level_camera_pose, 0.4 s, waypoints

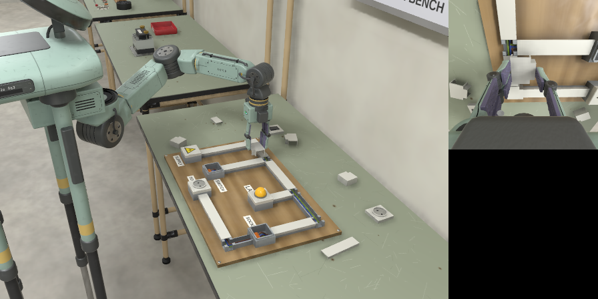R 110 796 1364, -1 100 0, -94 -1 -34, 43. Base. Camera 876, 0 52 86, 100 0 0
R528699591499600500406499466043 B500500500

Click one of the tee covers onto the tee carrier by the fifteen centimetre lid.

R536701585500600500406500465033
